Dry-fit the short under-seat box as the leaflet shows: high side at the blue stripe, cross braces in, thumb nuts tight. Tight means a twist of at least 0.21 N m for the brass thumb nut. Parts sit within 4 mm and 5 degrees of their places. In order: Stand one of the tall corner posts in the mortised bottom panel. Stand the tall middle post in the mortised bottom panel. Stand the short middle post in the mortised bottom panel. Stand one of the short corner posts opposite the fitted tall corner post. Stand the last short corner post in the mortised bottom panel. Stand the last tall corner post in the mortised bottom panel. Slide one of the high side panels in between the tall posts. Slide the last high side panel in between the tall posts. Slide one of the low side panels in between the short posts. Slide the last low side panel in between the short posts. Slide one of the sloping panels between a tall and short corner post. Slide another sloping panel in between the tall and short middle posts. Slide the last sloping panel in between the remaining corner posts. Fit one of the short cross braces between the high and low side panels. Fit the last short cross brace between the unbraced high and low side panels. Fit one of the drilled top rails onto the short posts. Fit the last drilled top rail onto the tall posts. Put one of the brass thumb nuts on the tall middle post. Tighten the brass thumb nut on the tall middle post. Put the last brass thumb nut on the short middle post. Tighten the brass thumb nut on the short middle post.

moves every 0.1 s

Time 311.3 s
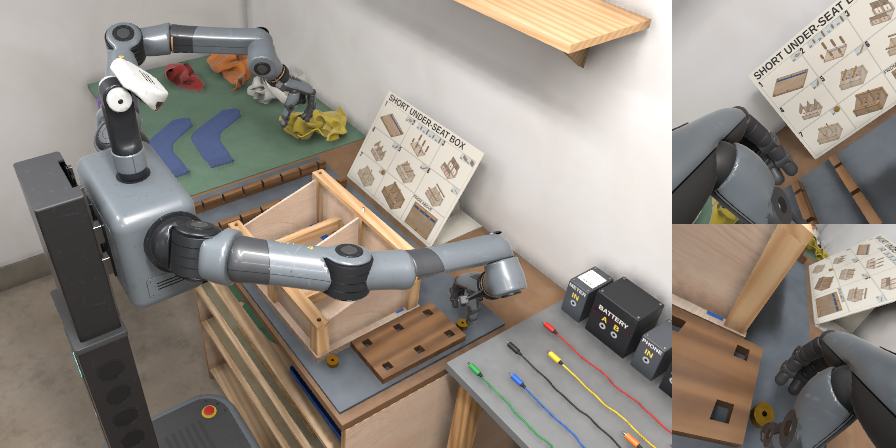C539 R576782522499600500472500596042t517518624i526576625m506576625r487540567e506710478 L478730662501600500416501445054t517513622i524442626m506443624r488467568e369672648

L496499508
hold
hold
L500500500
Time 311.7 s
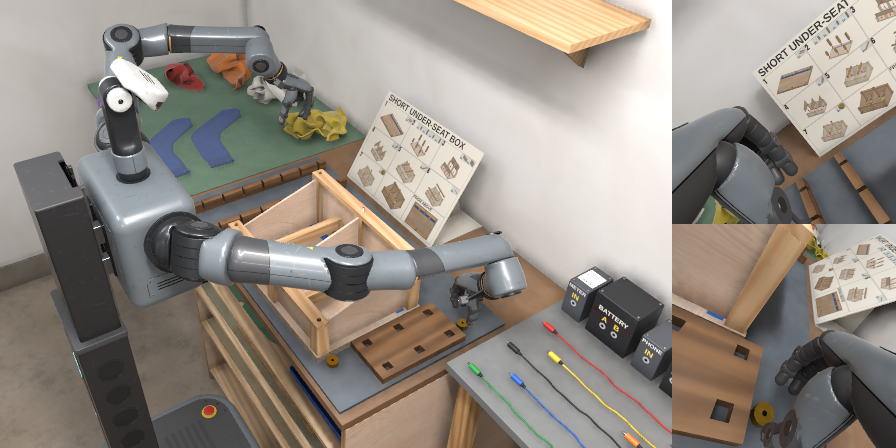C539 R576782522499600500472500596042t517518624i526576625m506576625r487540567e506710478 L477730664501600500416501445054t517513622i524442626m506443624r488467568e368673648

hold
R500500500
R500503500
R500507500
R500512500
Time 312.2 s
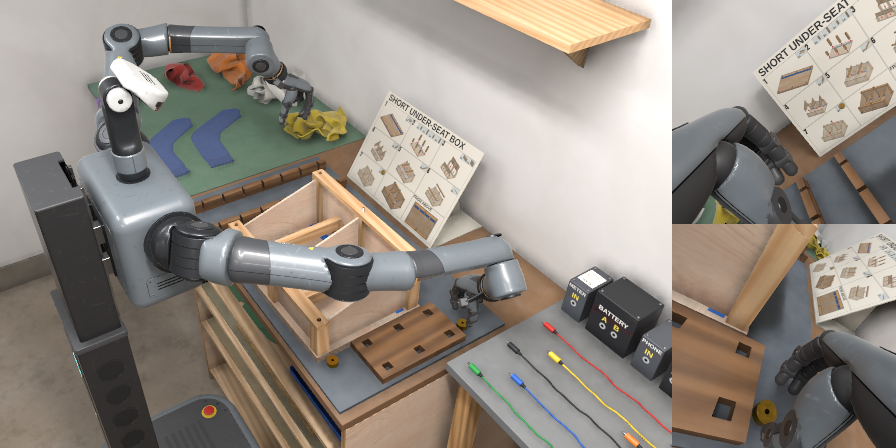C539 R576784522499600500472500596042t517518624i526576625m506576625r487540567e506711479 L477730664501600500416501445054t517513622i524442626m506443624r488467568e368673648

R501515501
R500517500
R500515500
R500511500
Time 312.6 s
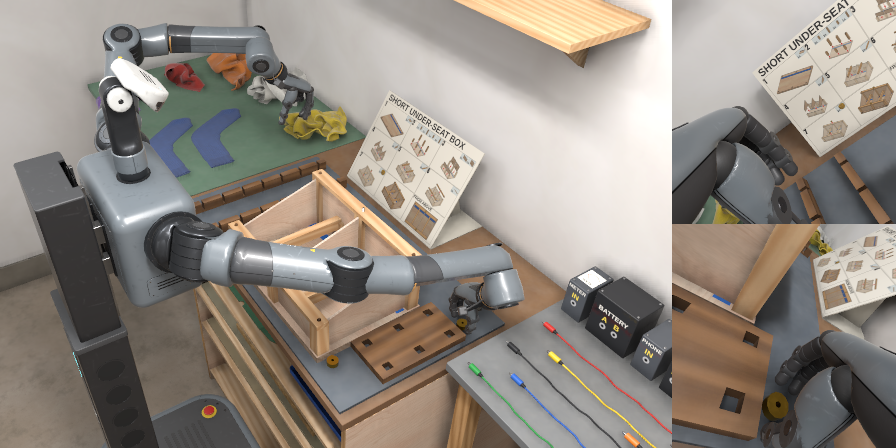C539 R576790522499600500472500596042t517518624i526576625m506576625r487540567e506715482 L477730664501600500416501445054t517513622i524442626m506443624r488467568e368673648

R500507500
hold
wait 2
Rt500504500i499494500m500495500
Rt500505500
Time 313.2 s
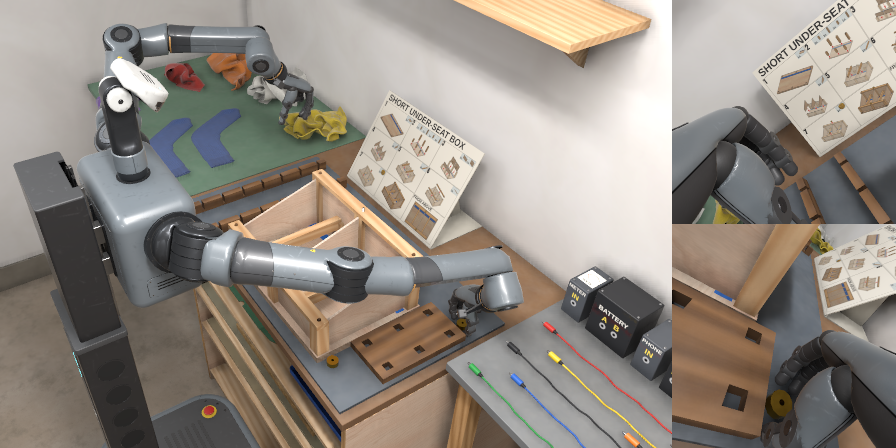C539 R576792522499600500472500596041t517518624i526575625m506575625r487540567e506716484 L477730664501600500416501445054t517513622i524442626m506443624r488467568e368673648

Ri499494500m500495500
Rt500504500i499493500m500495500
Rt500504500i499493500m500495500
Rt500504500i499493500m500495500
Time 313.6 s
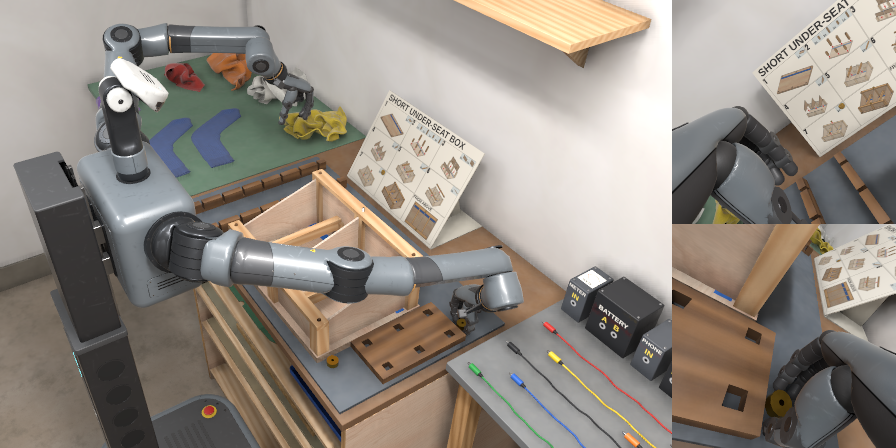C539 R577792522499600500472500596027t517524624i525566625m506568625r487540567e506716484 L477730664501600500416501445054t517513622i524442626m506443624r488467568e368673648

Rt500504500i499493499m500495500
Rt500499500i500498499m500495500
Rt500499500m500494500
Rm500494500
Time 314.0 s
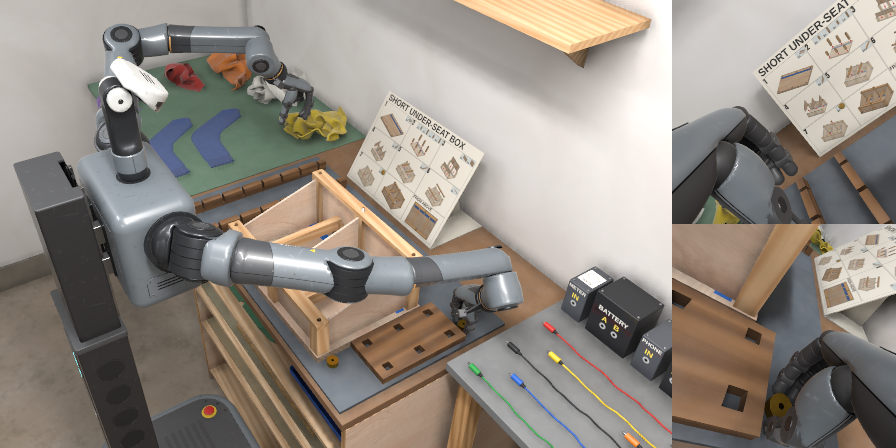C539 R576792522499600500472500596023t517523624i525563625m506563625r487540567e506716484 L477730664501600500416501445054t517513622i524442626m506443624r488467568e368673648

Rt501512498i500495499m500496498r500500499
Rt502523494i499489497m500493496r500500497
Rt502524493
Rt502525492i499488496m500490495r500500497
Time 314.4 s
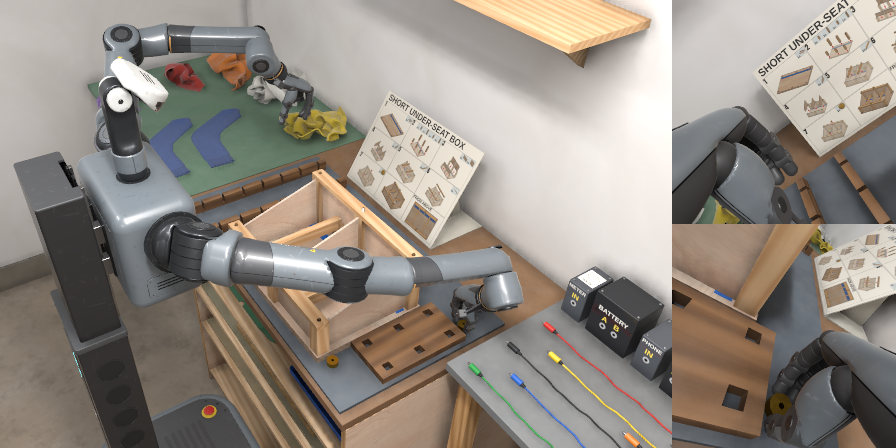C539 R577792522499600500472500596019t516526623i525562625m506562625r487540564e506716484 L477730664501600500416501445054t517513622i524442626m506443624r488467568e368673648

R499498501t503523493r500500497
R499495501t503523493i499487496m500489495r500500497
R500490500r500500497
R500482499
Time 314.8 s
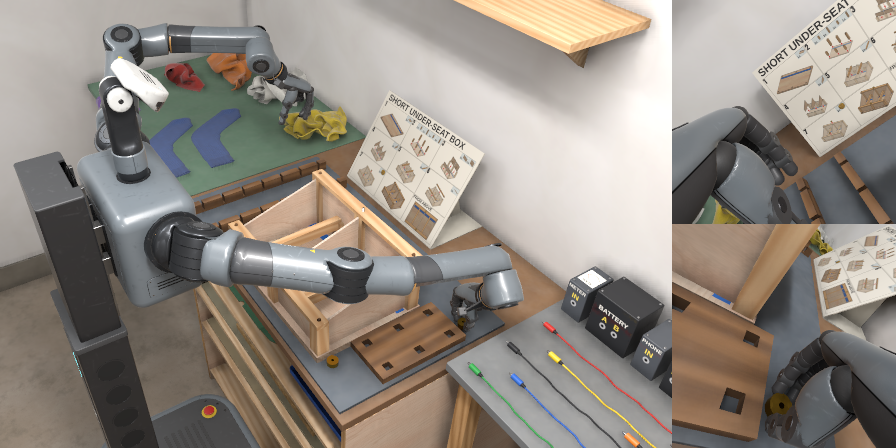C539 R576790522499600500472500596019t516527623i525562625m506562625r487540561e506715482 L477730664501600500416501445054t517513622i524442626m506443624r488467568e368673648

R500473500r500500497
R500464500t504527491i499486495m500488494e500479490
R499457500t504530489i499484494m500486493r500501498e499474489
R498451501500499500500t505532487i499483493m500485492 Le500497499
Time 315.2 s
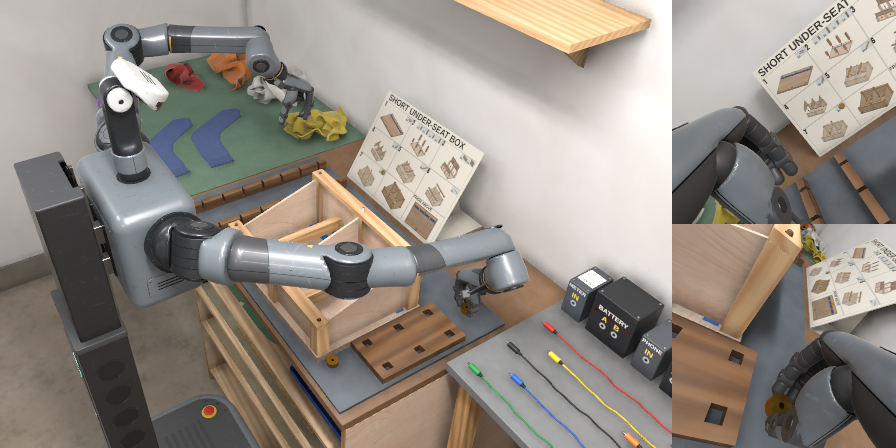C539 R577775522499600500472500596019t516527623i525562625m506562624r487540558e505706477 L477730664501600500416501445054t517513622i524442626m506443624r488467568e368673648

R496448504500496500500m500485493r500501499
R492446508500491501500r500501499
R486451513500484501500r500501499
R478459522500475500500
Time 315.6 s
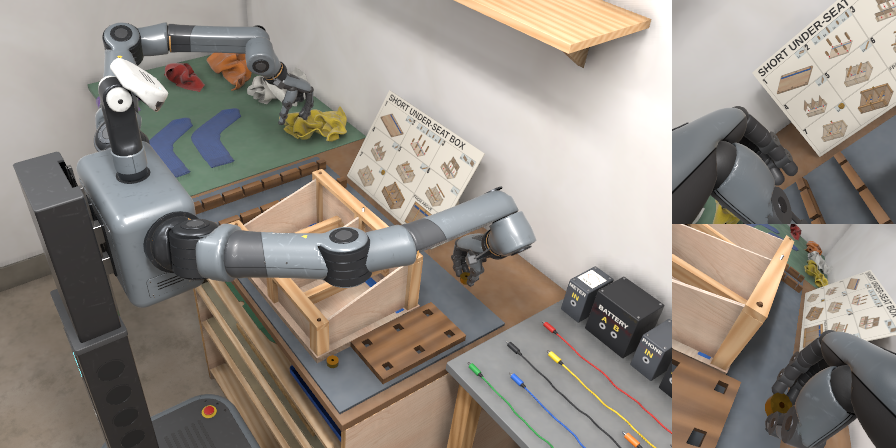C539 R573753525499600500460500591018t516528623i525562625m506562624r487542557e505697476 L477730664501600500416501445054t517513622i524442626m506443624r488467568e368672648

R472469529500468500500
R468480532500464500500
R467489533500463501500e502496530
R467493532499463501500e501496531
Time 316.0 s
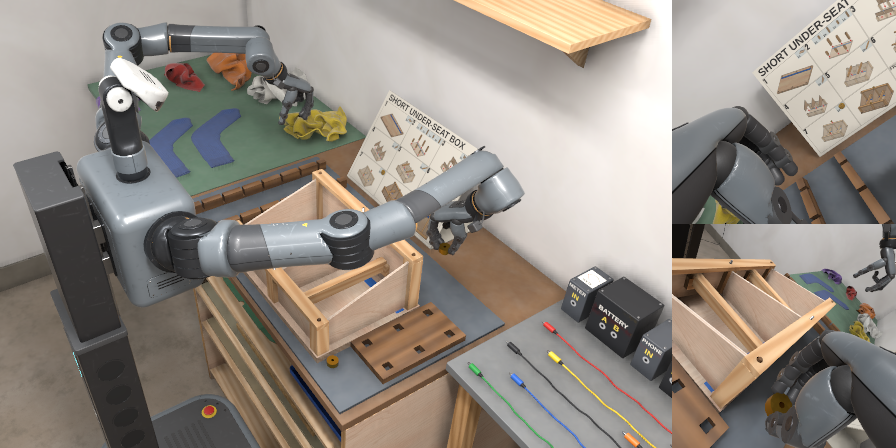C539 R561743538500600500421500561018t516528623i525562625m506562624r487542557e506694486 L477730664501600500416501445054t517513622i524442626m506443624r488467568e368672648

R467493533500463500500e501496530
R467493533500463500500e499497529
R466493532500463501500e497496529
R466493533500462501500e492485533
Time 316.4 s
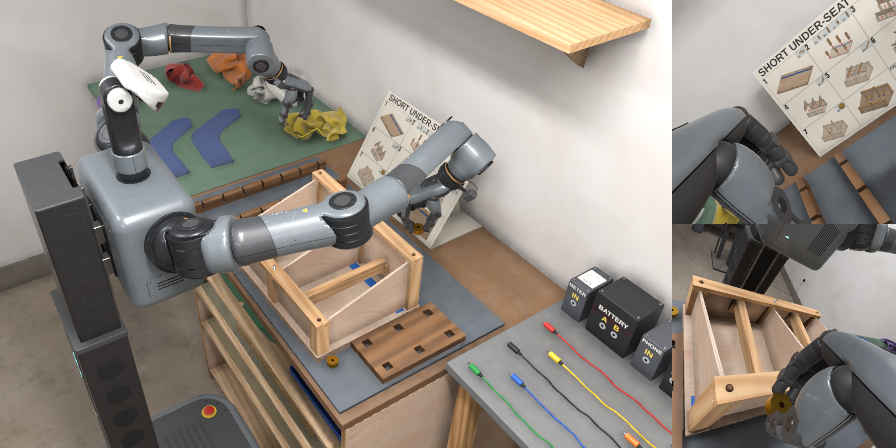C539 R547740552499600500400499510018t516528623i525562625m506562624r487542557e505692498 L477730664501600500416501445054t517513622i524442626m506443624r488467568e368672648

R466493533500463500500e488472538
R467492532500464500500e481467540 L499500500
R467492532500464500500e477469541
R468492531500464500500e476474538
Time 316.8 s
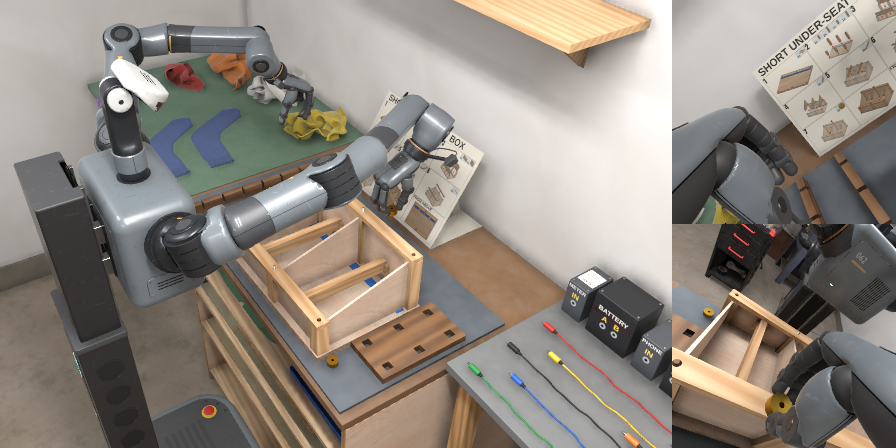C539 R533737566499600500410499456018t516528623i525562625m506562624r487542557e498680515 L477730664501600500416501445054t517513622i524442626m506443624r488467568e368672648

R469494529500465500500e478481532
R472498527500468500500e482489525
R477503522500474500500e487495518
R485510515500483500500
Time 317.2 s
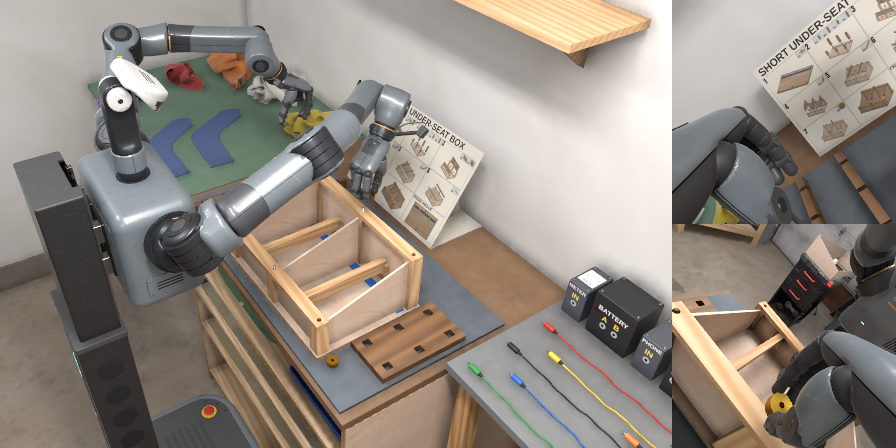C539 R521736578499600499440499420018t516528623i525562625m506562624r487542557e490674526 L477730664501600500416501445054t517513622i524442626m506443624r488467568e368672648

R492515508500491500500
R497514502
R500509500501499500500
Rt505531488i498482493r500501500
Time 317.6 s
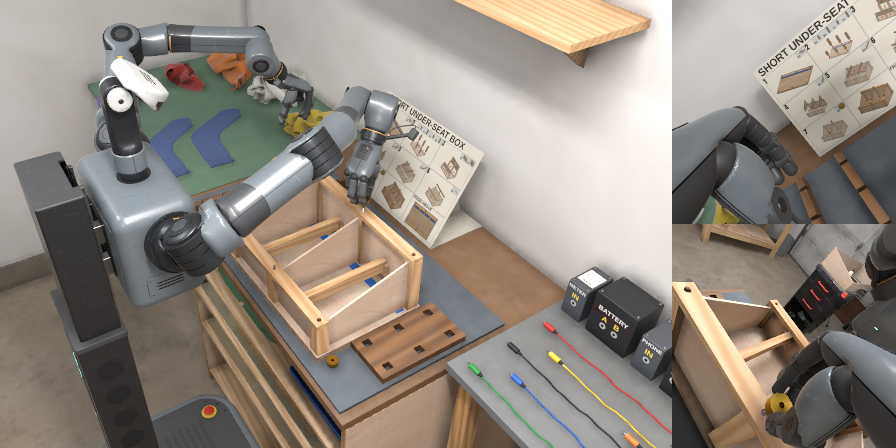C539 R519742580499600500447499415018t516528623i525562625m506562624r487542557e490676527 L477730664501600500416501445054t517513622i524442626m506443624r488467568e368672648

hold
hold
R499502499t505529489i499483493m500486493
R500504498499500499500t504526491i499485494m500488494
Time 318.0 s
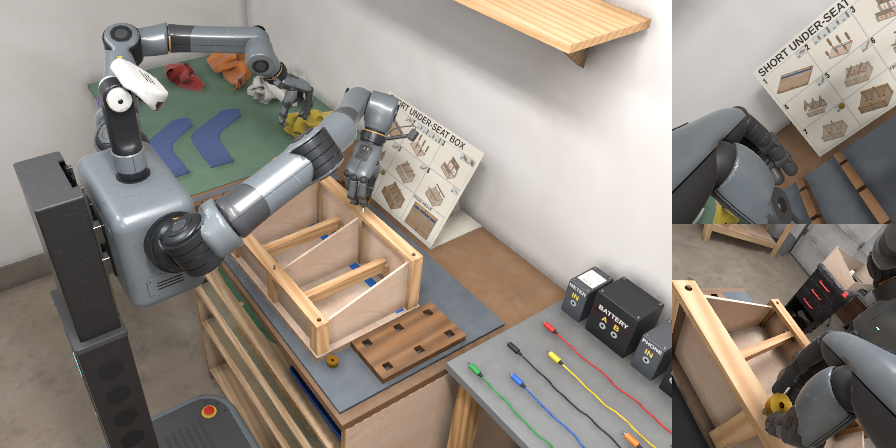C539 R519742580499600500447499415018t517527623i525562625m506562624r486543557e490676527 L477730664501600500416501445054t517513622i524442626m506443624r488467568e368672648

R500503498t504523493i499486495m500489495
R500502499t503521493m500490495
R500502500t503520494i499487496m500491496
R500503500t503520494i499488496
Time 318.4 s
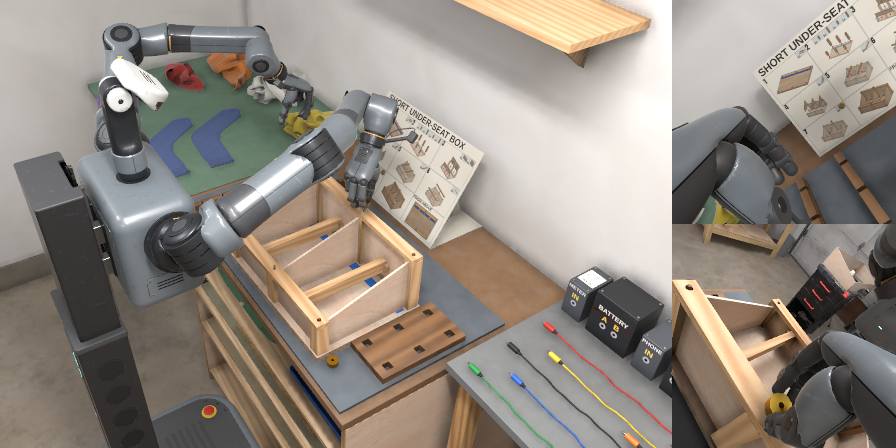C539 R519744579500600499447499415019t517527623i525562624m506562624r486543557e491676527 L477730664501600500416501445054t517513622i524442626m506443624r488467568e368672648

R500503500t503519495m500492497
R500504500t502519495
R500503500t502518495
R499502500
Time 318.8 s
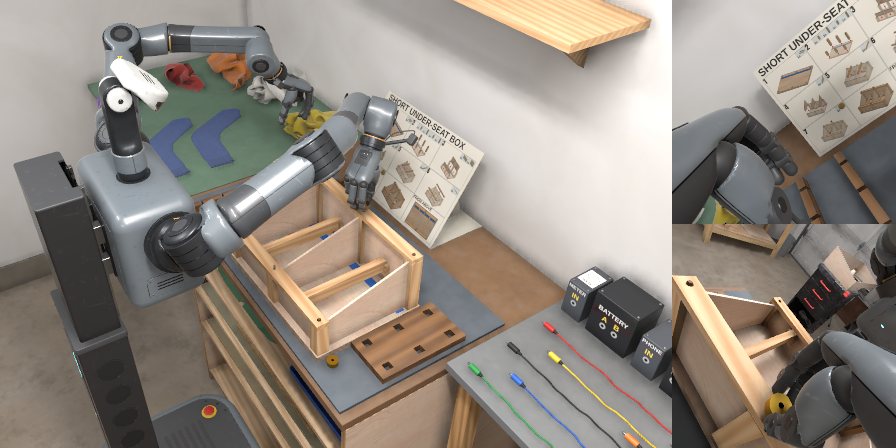C539 R519745579500600499447499415019t517526623i525562625m506562624r486543557e491677527 L477730664501600500416501445054t517513622i524442626m506443624r488467568e368672648

R499501500i499489496m500493497
hold
hold
R500499500500512500500e500501501
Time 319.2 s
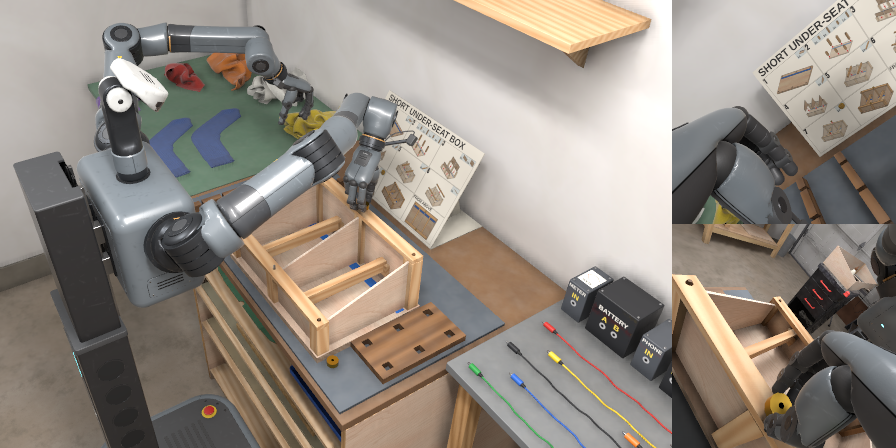C539 R518745579500600499446499416019t517526623i525562624m506562624r486543557e491677527 L477730664501600500416501445054t517513622i524442626m506443624r488467568e368672648

R500499500500525500500
R500499500500530500500
R500499499500530500500
R500499499500531500500
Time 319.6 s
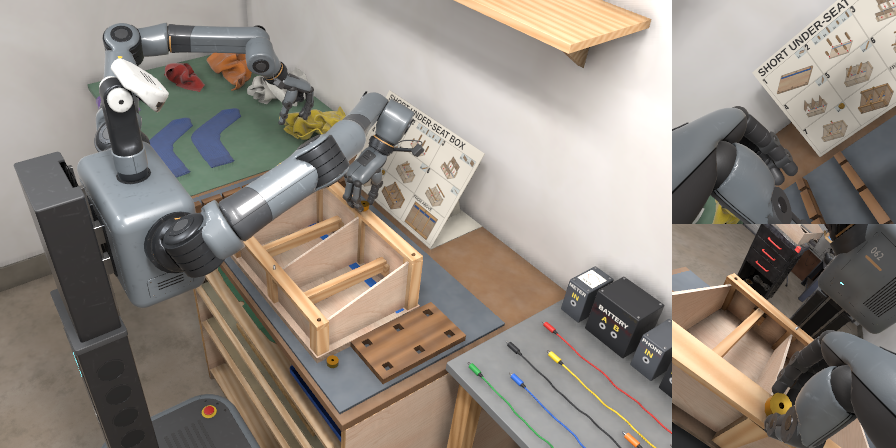C539 R518745579500600498415499447019t517526623i525562624m506562624r486543557e493679525 L477730664501600500416501445054t517513622i524442626m506443624r488467568e368672648

R499499500501531500500e514505478
R499499500501531500500e518509471
R500499499500531501500e517511468
R500499499500531500500e515511467
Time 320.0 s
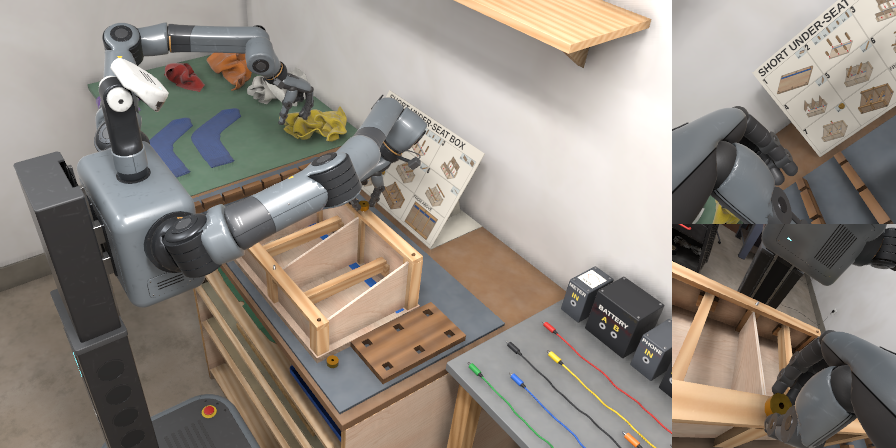C539 R518745579499600498400499491019t517526623i525562624m506562624r486543557e499682514 L477730664501600500416501445054t517513622i524442626m506443624r488467568e368672648

R500499500500531500500e513511465
R499499500501531500500e511510463
R499499500501531500500
R500498500500530500500
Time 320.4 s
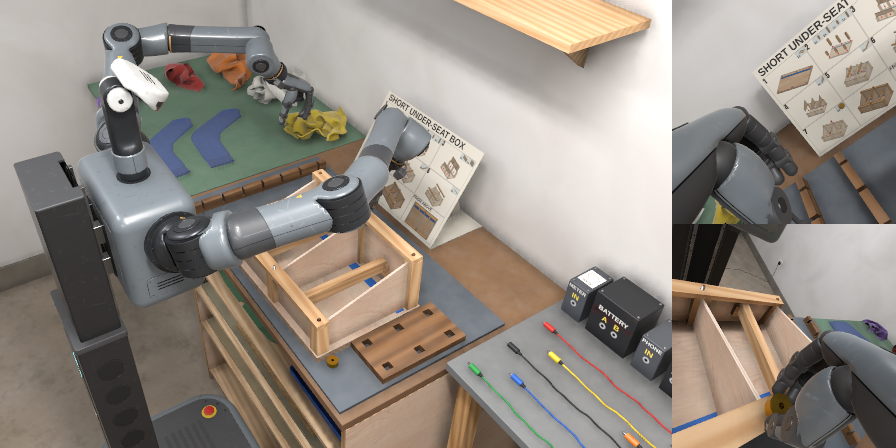C539 R518745580499600498407500536019t517526623i525562624m506562624r486543557e503685499 L477730664501600500416501445054t517513622i524442626m506443624r488467568e368672648

R500498500500528500500
R499499500501518500500
hold
hold
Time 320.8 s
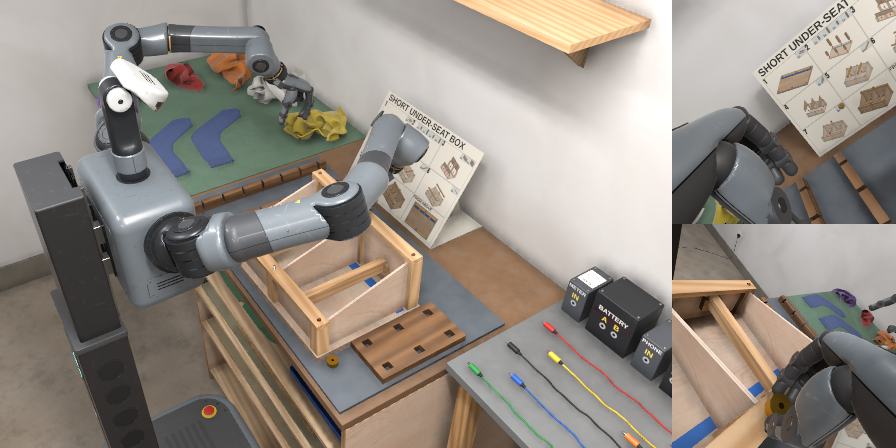C539 R518745580499600499417500555019t517526623i525562624m506562624r486543557e503683491 L477730664501600500416501445054t517513622i524442626m506443624r488467568e368672648

hold
R500499499500513500500
R500498498500526500500e495488477
R500498498500532499500
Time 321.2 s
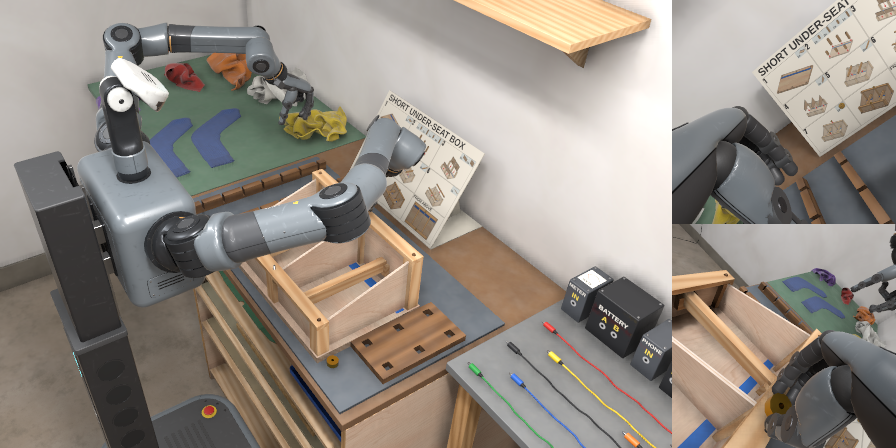C539 R518745579499600499433500574019t517526623i525562624m506562624r486543557e502681487 L477730664501600500416500445054t517513622i524442626m506443624r488467568e368672648

R499498499500533499500
R499498500500533500500e489481479
R499498501500533500500
R500498501500533500500
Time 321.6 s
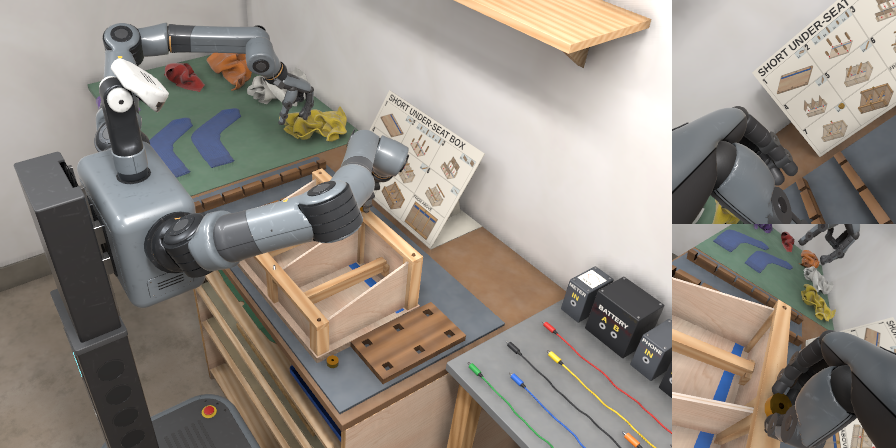C539 R518745580499600498476502597019t517526623i525562624m506562624r486543557e498673478 L477730664501600500416500445054t517513622i524442626m506443624r488467568e368672648

R499499500501533499500e483471493
R499499500500533499500
R499499501500533499500
R499499501500530499500e469456524
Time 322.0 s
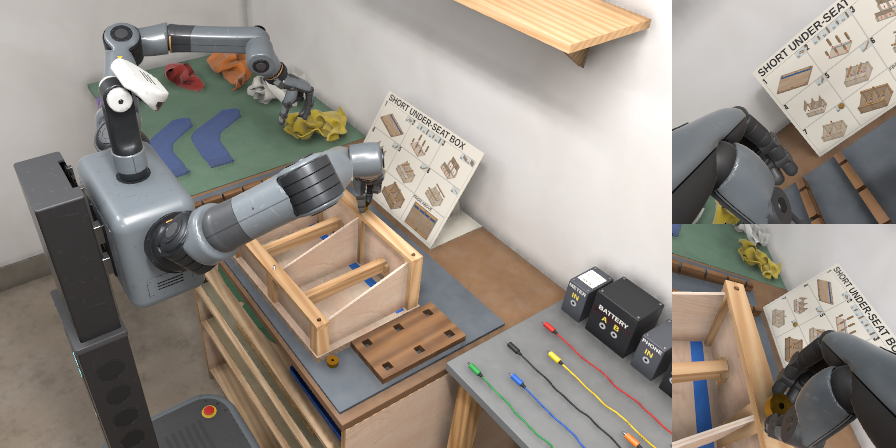C539 R518745580499600499524501597019t517526623i525562624m506562624r486543557e490660479 L477730664501600500416501445054t517513622i524442626m506443624r488467568e368672648

R499499500500526499500e471463525
R500499500499527500500e484481513
R500499499500529500500e502502499
R501499499500531499500e513514493
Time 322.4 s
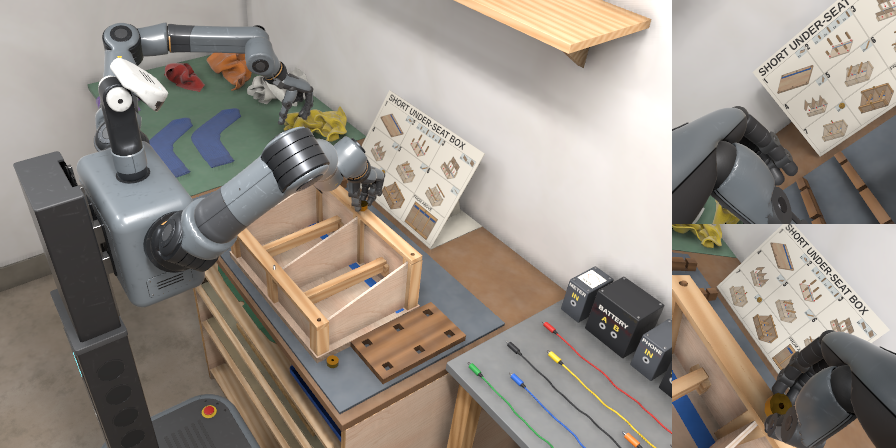C539 R518745580499600499561502579019t517526623i525562624m506562624r486543557e483651484 L477730664501600500416501445054t517513622i524442626m506443624r488467568e368672648

R502499499500532499500e515517497
R501499500500527500500e512514502
R499499501500515500500
hold
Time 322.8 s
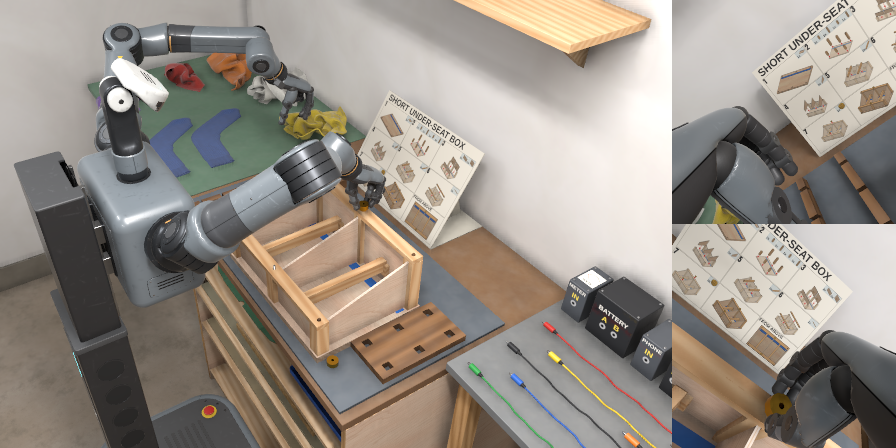C539 R518745580499600499583501556019t517526623i525562624m506562624r486543557e488657484 L477730664501600500416501445054t517513622i524442626m506443624r488467568e368672648

hold
hold
R500499499500512500500e506506504
R500500500500525500500
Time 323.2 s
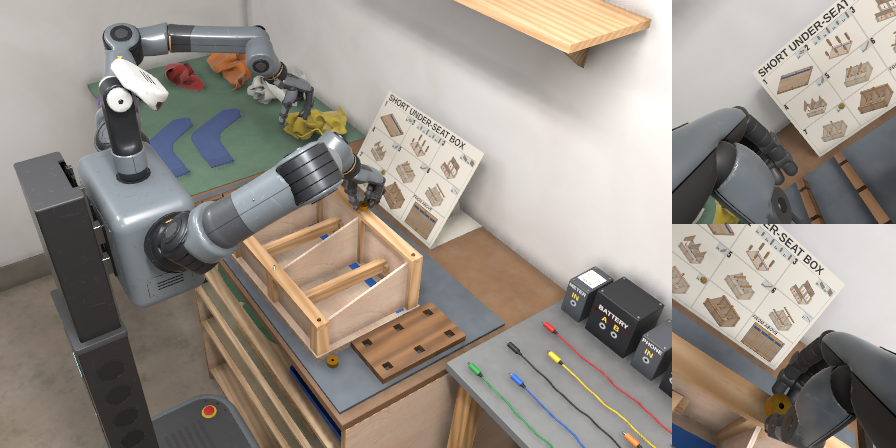C539 R518745580499600499589501546019t517526623i525562624m506562624r486543557e489658484 L477729664501600500416501445054t517513622i524442626m506443624r488467568e368672648

R500500501500530500500
R499500501499531500500
R499499500499532500500
R500499499499532500500e493496532
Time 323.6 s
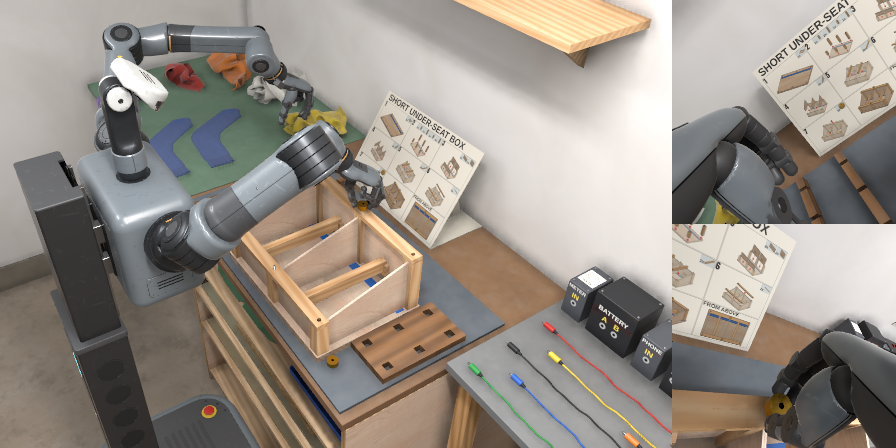C539 R518745580499600499600501501019t517526623i525562624m506562624r486543557e489657495 L477730664501600500416501445054t517513622i524442626m506443624r488467568e368672648

R501500500500532500500
R500499500500532500500
R499499500499532500500
R500499500499532500500e494504529
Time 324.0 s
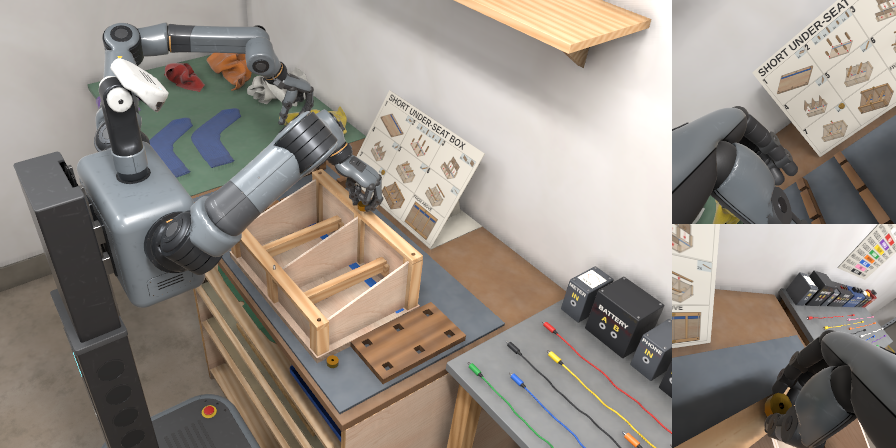C539 R519745580499600499589500454019t517526623i525562624m506562624r486543557e487657508 L477730664501600500416501445054t517513622i524442626m506443624r488467568e368672648

R500499500499532500500
R500499500499531500500
R500499499500532500500e493506525
R500499499500532500500
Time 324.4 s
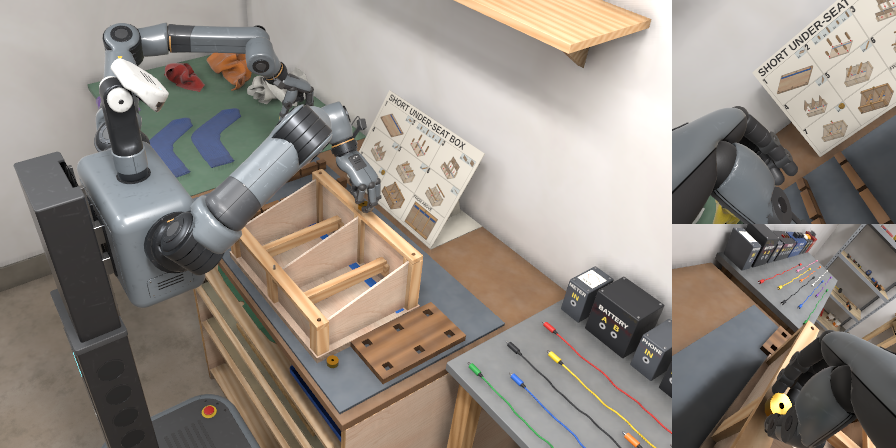C539 R519745580499600499557500418019t517526623i525562624m506562624r486543557e484660519 L477730664501600500416501445054t517513622i524442626m506443624r488467568e368672648

R500499500500531500500
R500499500499531500500
R500499499499532500500e499513517
R500500499500531500500
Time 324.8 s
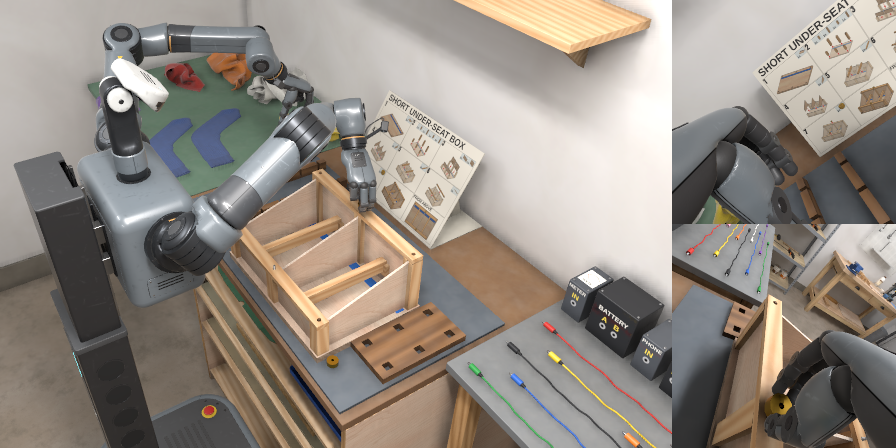C539 R519745579499600499514499401019t517526623i525562624m506562624r486543557e484665527 L477730664501600500416501445054t517513622i524442626m506443624r488467568e368672648

R500500499500531500500e485504523
R499500499500529500500e471498532
R499498501500517499500e477498523
R499498501500505500500
